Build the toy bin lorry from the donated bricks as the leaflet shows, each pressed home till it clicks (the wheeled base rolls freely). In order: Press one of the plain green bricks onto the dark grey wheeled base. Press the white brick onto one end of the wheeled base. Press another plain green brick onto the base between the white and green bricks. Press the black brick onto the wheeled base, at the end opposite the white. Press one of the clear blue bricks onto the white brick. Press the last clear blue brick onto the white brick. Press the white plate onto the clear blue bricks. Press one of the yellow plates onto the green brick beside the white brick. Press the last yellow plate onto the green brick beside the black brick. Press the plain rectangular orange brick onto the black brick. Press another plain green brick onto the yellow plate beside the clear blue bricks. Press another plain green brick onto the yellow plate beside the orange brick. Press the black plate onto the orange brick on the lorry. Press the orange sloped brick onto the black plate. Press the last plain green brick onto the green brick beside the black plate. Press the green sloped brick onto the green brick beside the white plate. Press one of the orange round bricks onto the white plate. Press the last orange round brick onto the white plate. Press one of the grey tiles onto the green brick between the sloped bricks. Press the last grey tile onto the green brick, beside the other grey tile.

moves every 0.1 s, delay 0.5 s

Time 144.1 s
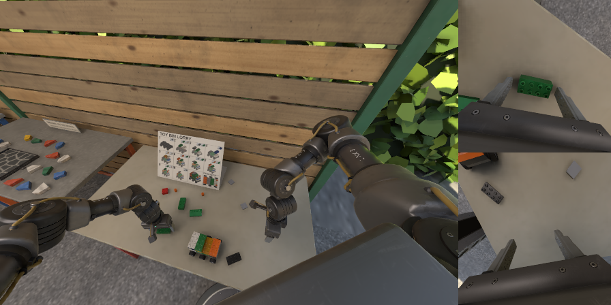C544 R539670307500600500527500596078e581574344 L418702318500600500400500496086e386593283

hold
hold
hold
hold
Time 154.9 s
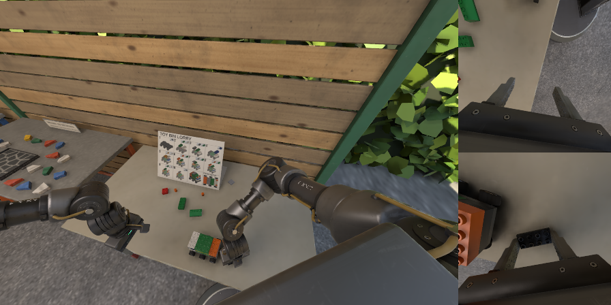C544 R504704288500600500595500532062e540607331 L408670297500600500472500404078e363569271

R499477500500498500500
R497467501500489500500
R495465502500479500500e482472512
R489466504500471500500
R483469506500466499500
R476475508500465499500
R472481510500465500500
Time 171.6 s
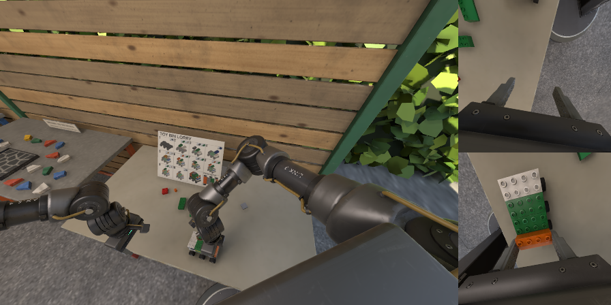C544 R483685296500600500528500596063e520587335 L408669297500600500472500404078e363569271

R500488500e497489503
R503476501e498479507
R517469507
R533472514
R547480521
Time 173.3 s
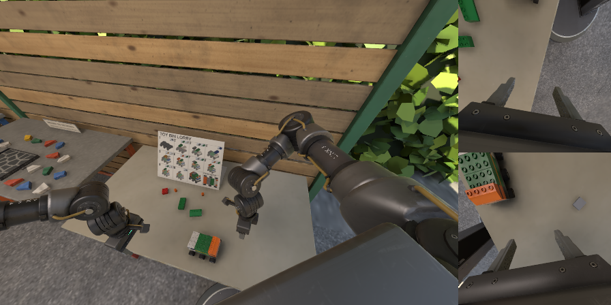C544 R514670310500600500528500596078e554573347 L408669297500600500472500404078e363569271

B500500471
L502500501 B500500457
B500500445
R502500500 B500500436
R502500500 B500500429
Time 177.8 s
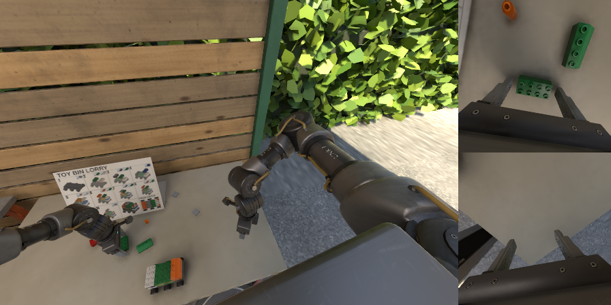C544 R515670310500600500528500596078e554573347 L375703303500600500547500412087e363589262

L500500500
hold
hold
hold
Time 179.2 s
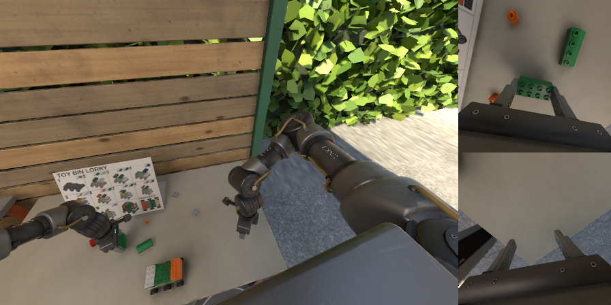C544 R515670310500600500528500596078e554573347 L376695303500600500547500412063e359585260

L552492478500506499500
L552493478500506499500e517507521
L552493478499505500500e521506527
L552493478499505500500e527508531
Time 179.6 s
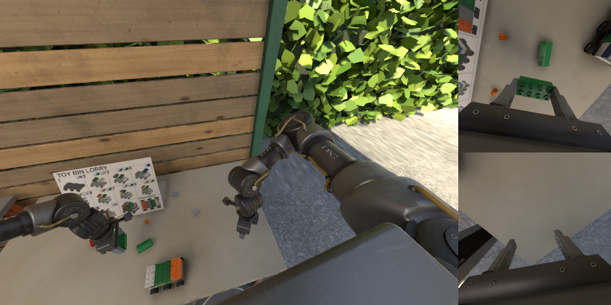C544 R515670310500600500528500596078e554573347 L388681298500600500541500409063e356576259

L551493479499506500500
L548495480500506500500
L542496482500505500500e535506531
L535500485e534500530
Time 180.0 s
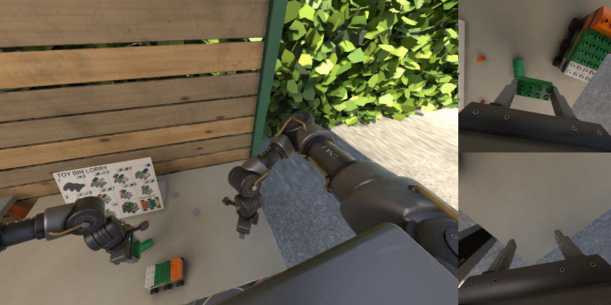C544 R515670310500600500528500596078e554573347 L410677288500600501532501405063e363579268

L527502489500502500500e529501523
L518505492e520505513
L511505495499501499500
L505504497
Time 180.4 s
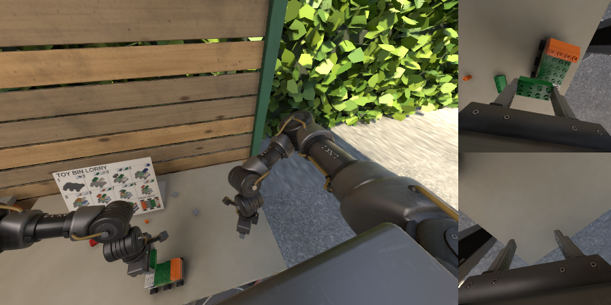C544 R515669310500600500528500596078e554572347 L427675281500600500526500403063e372582277

L502501499
hold
hold
hold
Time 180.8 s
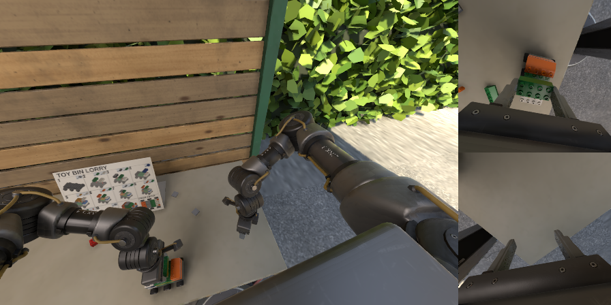C544 R514670310500600500528500596078e554573347 L439675276500600501523501403063e383583286

hold
L499500500501500501500
hold
L500500500
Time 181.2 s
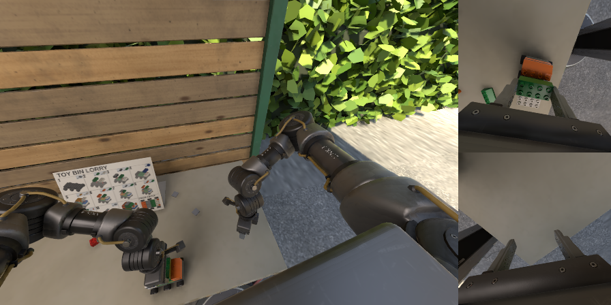C544 R515670310500600500528500596078e554573347 L440676276501600500522500403063e384584286

hold
hold
hold
L497501499
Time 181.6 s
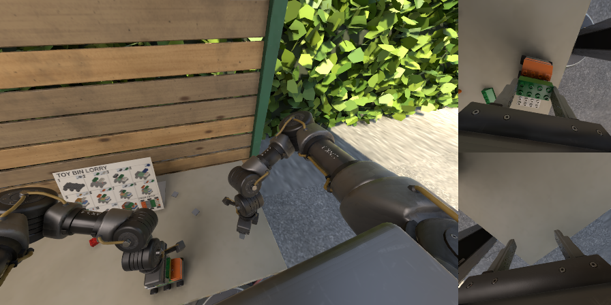C544 R515670310500600500528500596078e554573347 L440676276500600500522500403063e385584286

L495503499
L496506499
L498507500
L500508500
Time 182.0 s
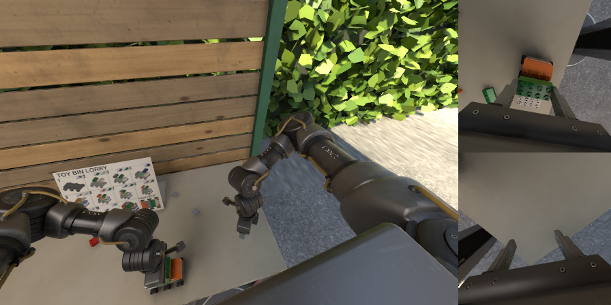C544 R515670310500600500528500596078e554573347 L440676276500600500522501403063e385584286

L500508500
L501508500
L501509500
L501508500
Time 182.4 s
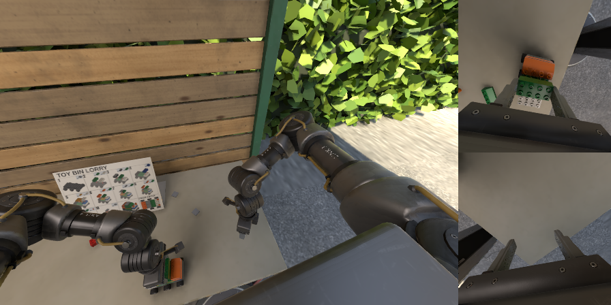C544 R515670310500600500528500596078e554573347 L439678276500600500522501402063e384585285

L501506500
L501503499
L501502499
L501504499
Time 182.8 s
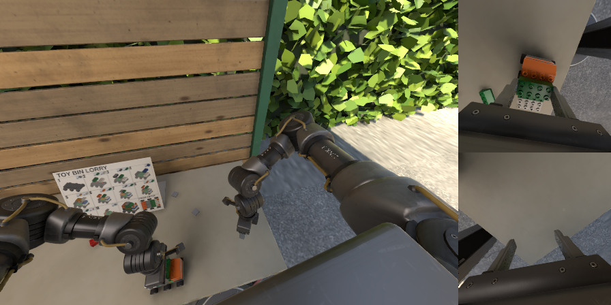C544 R515670310500600500528500596078e554573347 L439681276500600500522501402063e383588284

L501507499
L500510499
L499512499
L498512499
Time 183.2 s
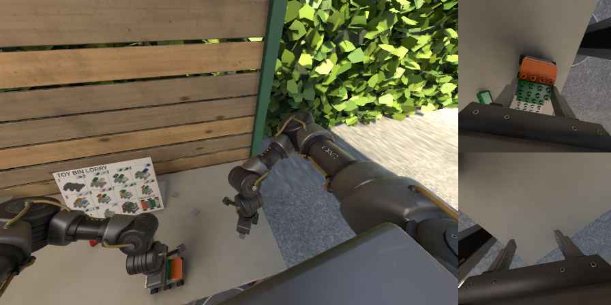C544 R515670310500600500528500596078e554573347 L439683276500600501522501403063e384590283

L498510499499501500500
hold
hold
hold
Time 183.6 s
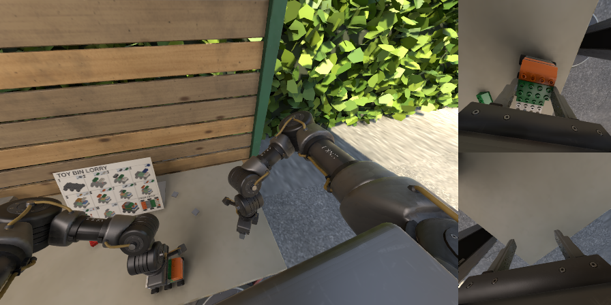C544 R514670310500600500528500596078e554573348 L439684276500600501522501402063e384590283

hold
hold
hold
hold
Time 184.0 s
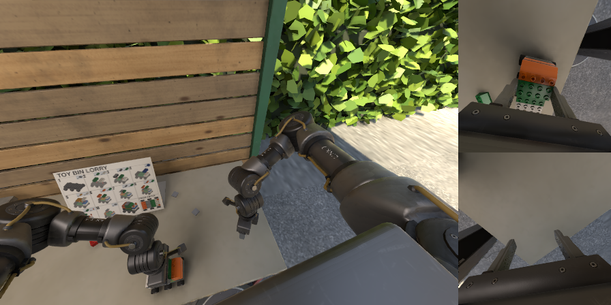C544 R514670310500600500528500596078e554573348 L439684276500600500522500402063e383591283

L498505499
L498501499500500500515
L499500499
hold
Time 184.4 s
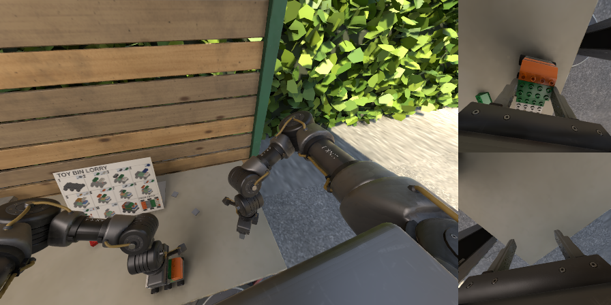C544 R514670310500600500528500596078e554573348 L439684276500600500522500402063e383591283

hold
hold
hold
hold
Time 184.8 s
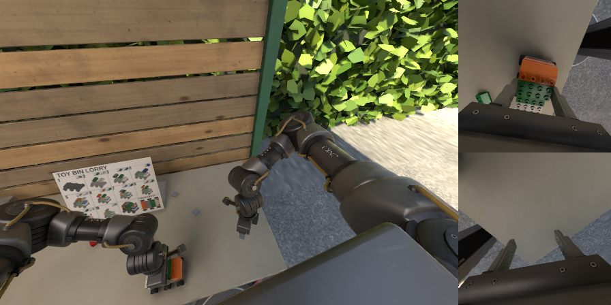C544 R515669310500600500528500596078e554572347 L439684275500600500522500402071e383590283

L499488500
L497478502500503500503
L485476511500514500500
L470485521500526500505e472472490
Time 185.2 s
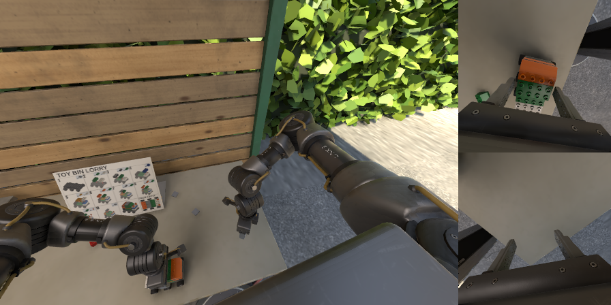C544 R514669310500600500528500596078e554572347 L439684275500600500522500402078e383591283

L458495529500533500500
L453504531500536500500
L453509531500537500500
L454511531500538500503
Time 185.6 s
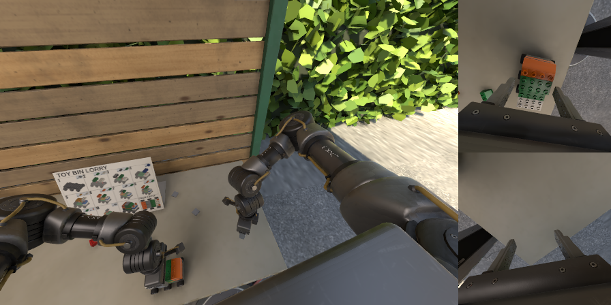C544 R514669310500600500528500596078e554573347 L437678277500600500515500401079e381585284

L456514530501538500500e486491488
L458520529501538500500
L465528523501536500500
L475534517500532500500
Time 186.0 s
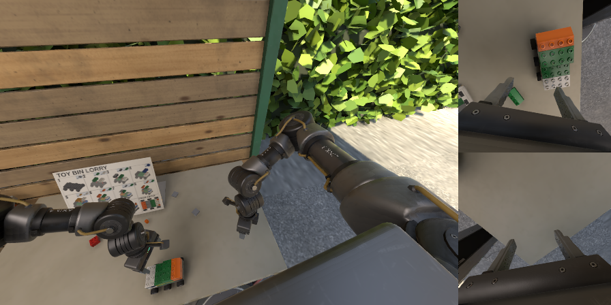C544 R515669310500600500528500596078e554573347 L423677287500600500475500403083e372578278

L486530509500523500500
L494521504501512501500
L499511500501504501500
hold
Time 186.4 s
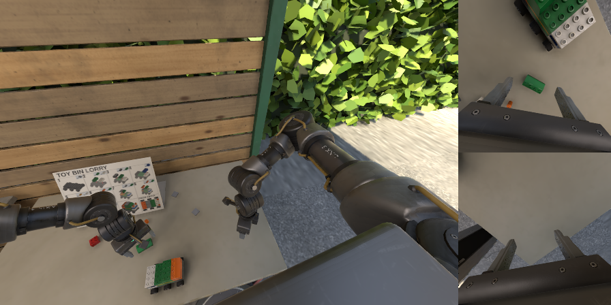C544 R514669310500600500528500596078e554572347 L404685299500600500428500431086e365576273

hold
hold
L499510499
L499519498500499500500
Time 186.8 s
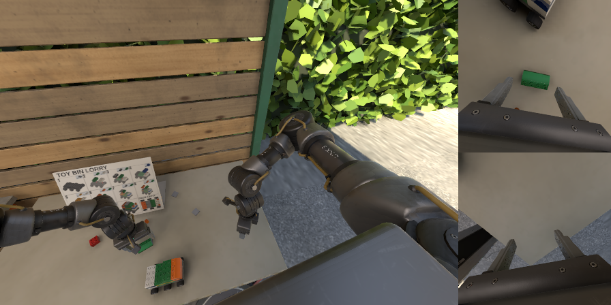C544 R515669310500600500528500596078e554572347 L400694302500600500415500448086e368581273

L500521498
L500517500
L500511500
L500507500
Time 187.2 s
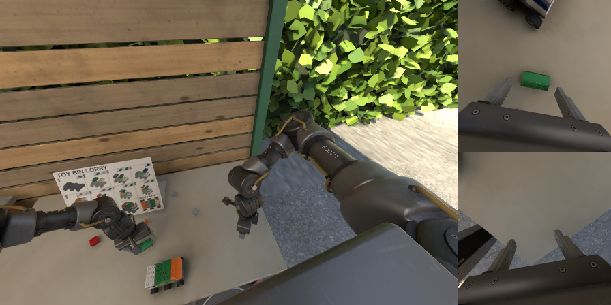C544 R515669310500600500528500596078e554572347 L400696302500600500415500448086e368582273

hold
hold
hold
L500500500500499500466
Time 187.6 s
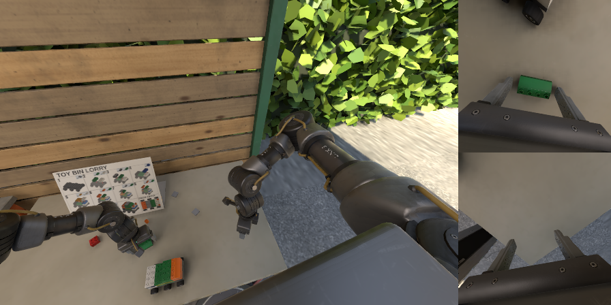C544 R515669310500600500528500596078e554572347 L400703301500600500415500447086e371587273

hold
hold
hold
hold
hold
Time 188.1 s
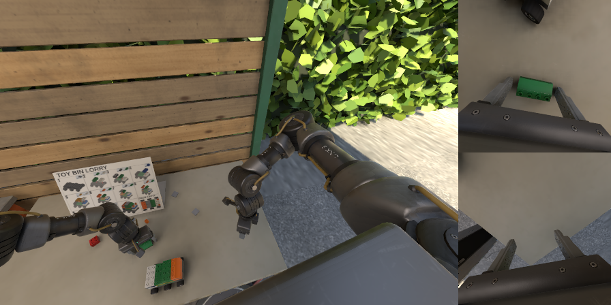C544 R515669310500600500528500596078e554572347 L400704301500600500415500447086e371587273

hold
hold
L500487500
L500474500500503500500
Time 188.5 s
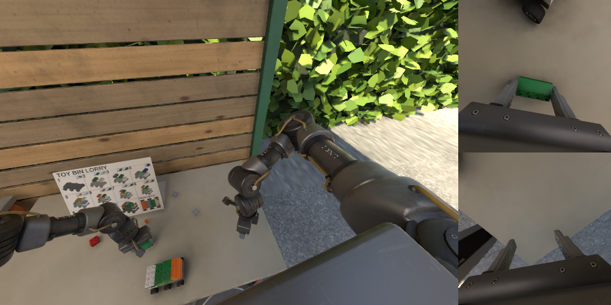C544 R515669310500600500528500596078e554572347 L400704301500600500416500446063e371588273

L501464499500513500500
L502461497500525500500
L505460495500534500500e489473498
L507462493500538500500e491478497
L512466490499539500500
L516470486499539500500
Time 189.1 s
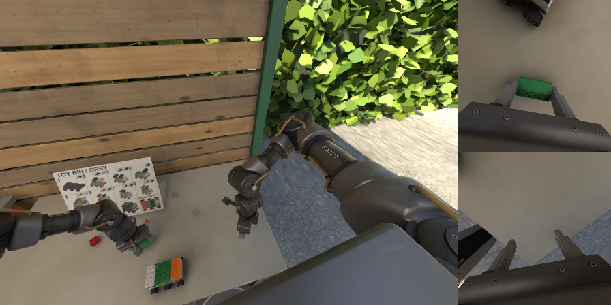C544 R515669310500600500528500596078e554572347 L400696301500600500413500452063e368582273

L522476481499539500500
L526484477500539500500
L528492475500538500500e506501507
L528496475500538500500e509510507
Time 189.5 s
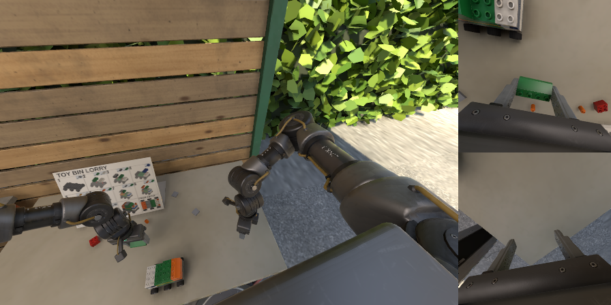C544 R515669310500600500528500596078e554572347 L402682299500600501400500492063e365574272

L529499475499538500500
L529501475499538500500
L528502476500536500500
L526503477500533499500
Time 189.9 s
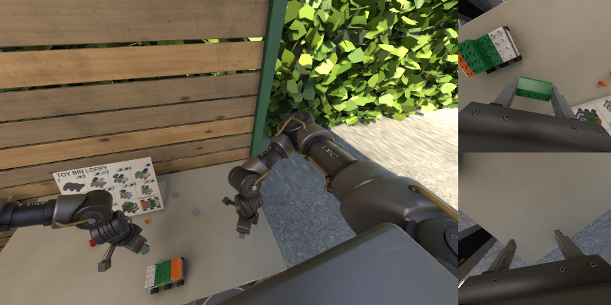C544 R515669310500600500528500596078e554573347 L411674292500600500410500544063e365567274

L521504481500527499500
L516506485499521500500
L512507489500513500500
L509507492
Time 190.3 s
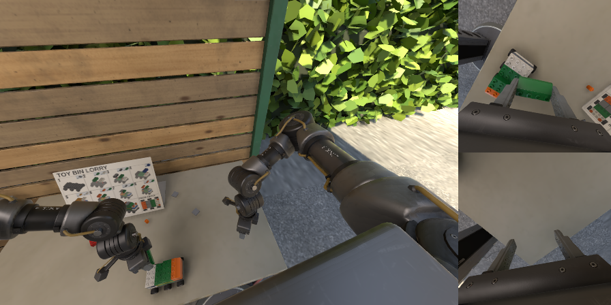C544 R515669310500600500528500596078e554573347 L422674282500600500444500583063e370571278

L505504496500501500500
hold
hold
hold
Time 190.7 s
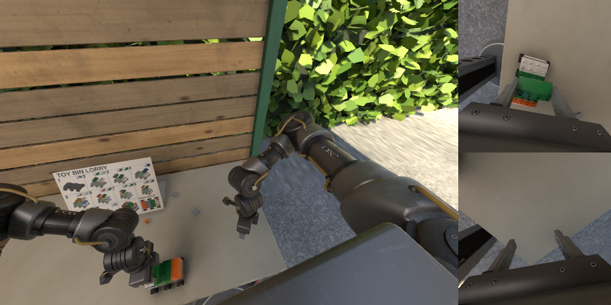C544 R515669310500600500528500596078e554572347 L430676275500600500476500597063e376575283

L500500500
hold
hold
L499501501
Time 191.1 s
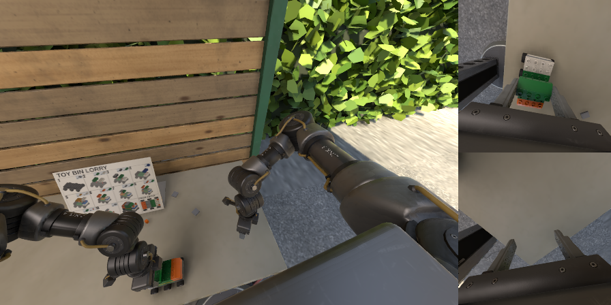C544 R515669310500600500528500596078e554572347 L432677273500600500478500598063e378578284

L497503501
L497505501
L498507501
L500508501
L500508500
L501509499e498513493
L501509500e497515491
L501508500
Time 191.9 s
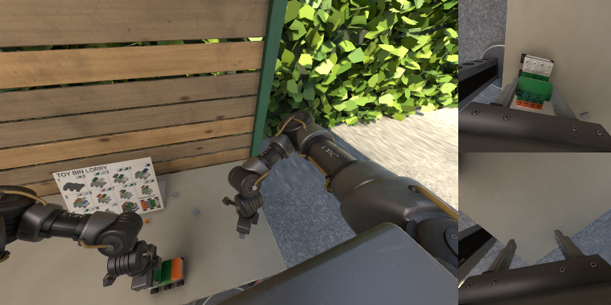C544 R515669310500600500528500596078e554573347 L431678274500600500478500598063e377579283

L501506500
L501504499
L502502499
L501505499
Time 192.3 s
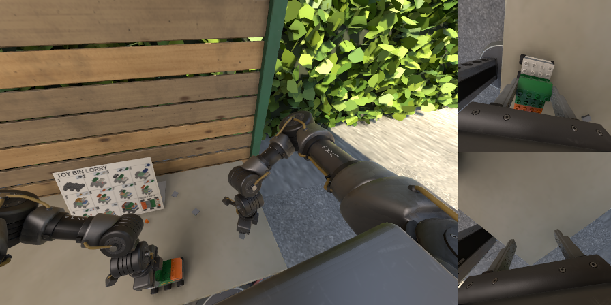C544 R515669310500600500528500596078e554572347 L431681274500600500478500598063e377582282

L500508499
L499511499
L499514499
hold
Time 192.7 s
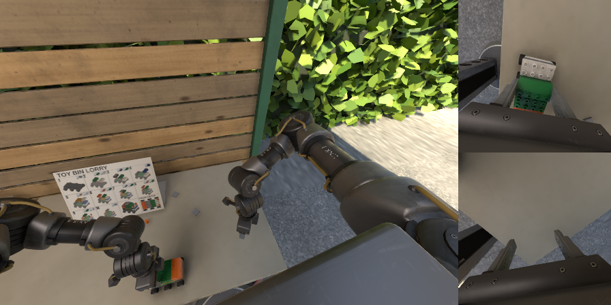C544 R515670310500600500528500596078e554573347 L431684274500600500478500598063e377585280

hold
hold
hold
hold
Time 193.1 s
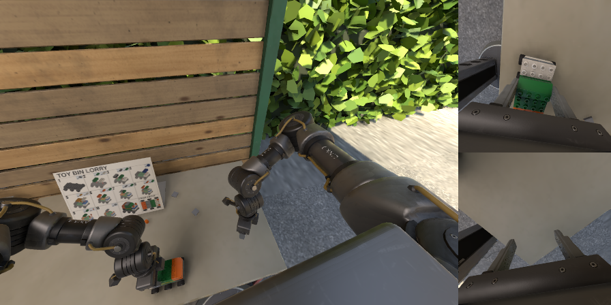C544 R514670311500600500528500596078e553573348 L431684275500600500478500598063e376586281

L498514499
hold
L498512499
L498509499
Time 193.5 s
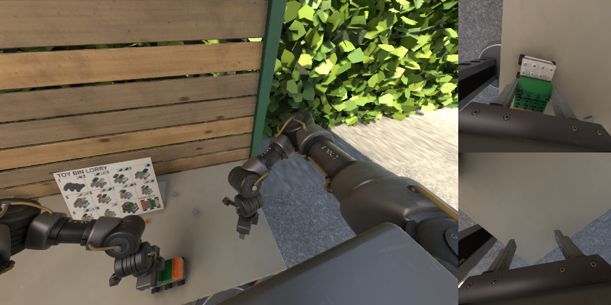C544 R514670310500600500528500596078e553573348 L431684275500600500478500598063e376586281

L498507499
L499505499
L499502499
L499500499
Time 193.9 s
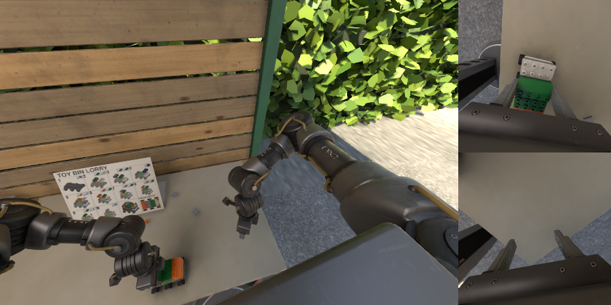C544 R514670311500600500528500596078e553573348 L431684275500600500478500598063e376586281

L500498499
L500496500
hold
L500498500
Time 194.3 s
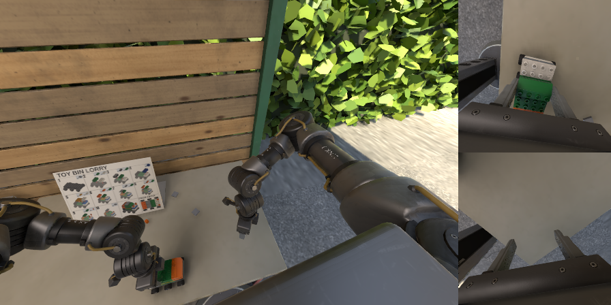C544 R514670310500600500528500596078e554573348 L431684274500600500478500598063e377586280

hold
hold
hold
hold
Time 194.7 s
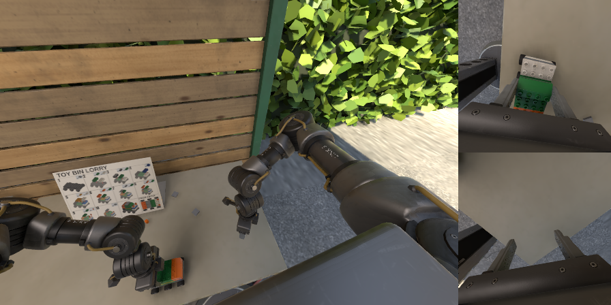C544 R515669310500600500528500596078e554572347 L432683274500600500478500598063e377585280

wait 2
L500501500
L501502500
L501503500
L501504500
L501504499
L501503498
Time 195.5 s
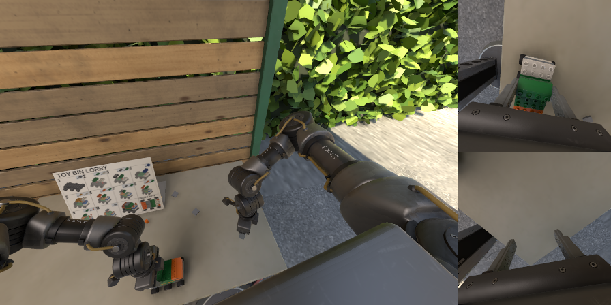C544 R515670310500600500528500596078e554573347 L431683274500600500478500598063e377585280

L501505499
L501507499
L500510499
L499512499
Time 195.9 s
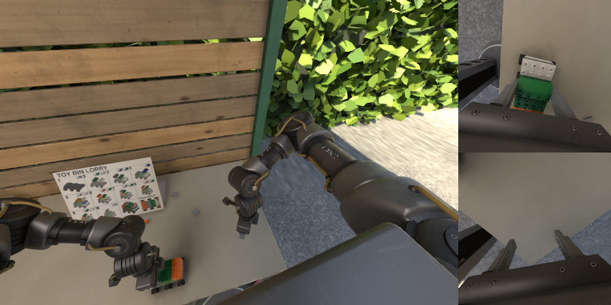C544 R515670310500600500528500596078e554573347 L432684274500600500478500598063e377585280

L498512499
hold
hold
hold
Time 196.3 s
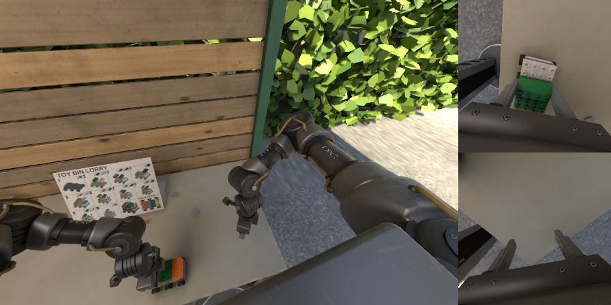C544 R514670310500600500528500596078e554573348 L432684274500600500478500598063e377586280

hold
hold
L498505499
L498501499500499500515
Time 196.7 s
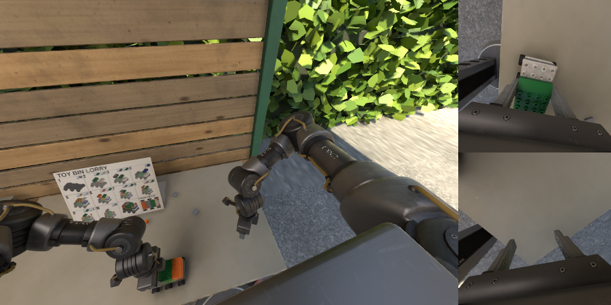C544 R514670310500600500528500596078e554573348 L432685274500600500478500598063e377587280

L499500499
hold
hold
hold
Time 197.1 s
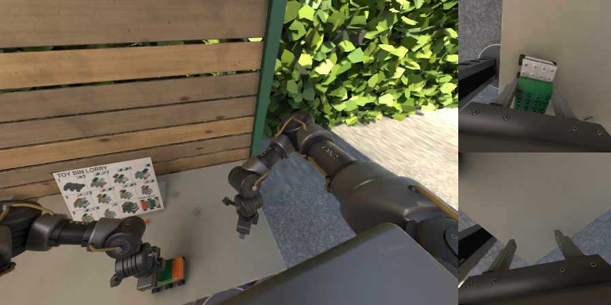C544 R514670310500600500528500596078e554573348 L432685274500600500478500598063e377587280

hold
hold
L500488501
L498476503500499500492
